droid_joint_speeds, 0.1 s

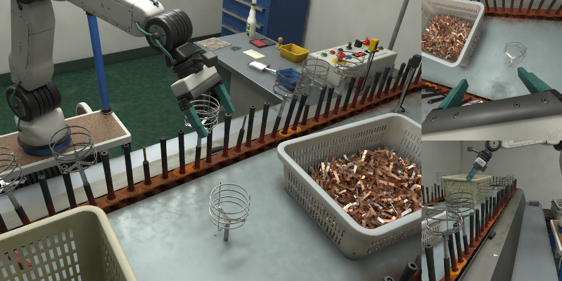R joints -26 16 86 1 44 1, 880 281 419, 51 26 -82, 42 -91 -2, 110. Camera 1458 -124 869, -67 45 -59, 54 84 3

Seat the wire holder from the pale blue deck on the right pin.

[0.20, 0.29, -0.11, 0.02, -0.17, -0.06, 0.00]
